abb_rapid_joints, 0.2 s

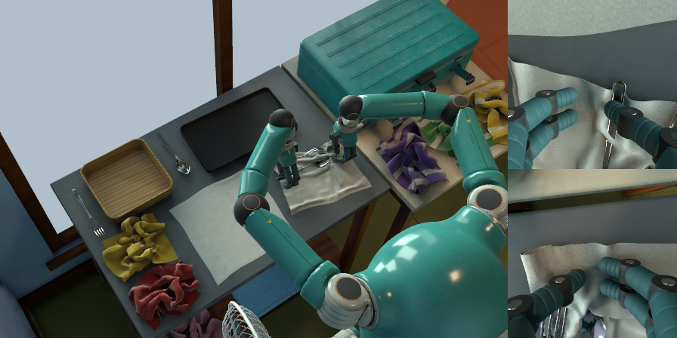R joints 105 56 -70 94 89 -89 -118, 544 -133 797, -2 1 -100, -100 1 2, 11, tips 0 -14 145, 12 14 146, -12 14 146. L joints 112 38 -73 68 -81 99 49, 552 67 804, -25 3 -97, 96 -10 -25, 24, tips 0 20 144, 12 -21 147, -12 -21 147. Torso joints 352. Base. Camera -211 707 2466, 43 -29 -85, -53 -85 2
T_ROB_R: MoveAbsJ [105.4,55.9,-70.2,93.9,89.3,-88.9,-117.7], vmax, fine, tool0;
T_ROB_R: g_MoveTo 11.4;
T_ROB_R: Set_thumb [0.0,-14.4,145.2];
T_ROB_R: Set_index [11.5,14.2,146.5];
T_ROB_R: Set_middle [-11.5,14.1,146.3];
T_ROB_L: MoveAbsJ [111.7,38.5,-73.1,68.5,-81.3,98.6,49.3], vmax, fine, tool0;
T_ROB_L: g_MoveTo 23.8;
T_ROB_L: Set_thumb [0.0,19.8,144.4];
T_ROB_L: Set_index [11.5,-21.3,146.8];
T_ROB_L: Set_middle [-11.5,-21.1,147.0];
Set_torso [352.1];
Set_base [0.0,0.0,0.0];

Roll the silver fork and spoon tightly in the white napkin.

T_ROB_R: MoveAbsJ [105.1,55.6,-70.5,93.3,89.3,-88.7,-118.1], vmax, fine, tool0;
T_ROB_R: g_MoveTo 16.2;
T_ROB_R: Set_thumb [0.0,-19.1,147.1];
T_ROB_R: Set_index [11.5,13.9,147.0];
T_ROB_R: Set_middle [-11.5,14.2,146.3];
T_ROB_L: MoveAbsJ [111.6,38.3,-73.2,68.0,-81.4,98.6,48.9], vmax, fine, tool0;
T_ROB_L: g_MoveTo 27.5;
T_ROB_L: Set_thumb [0.0,22.9,146.5];
T_ROB_L: Set_index [11.5,-21.0,147.2];
Set_base [0.2,0.0,0.0];
